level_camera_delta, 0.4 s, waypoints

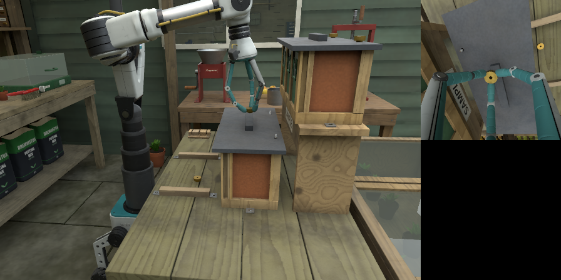R 114 236 879, 16 99 -1, -61 11 79, 20, tips 0 -17 198, 15 8 198, -13 8 198. Base. Camera 500, -1 36 93, 100 2 0

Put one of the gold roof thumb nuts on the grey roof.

R564529450499500499485t500513496i482491493m518491492 B500500500
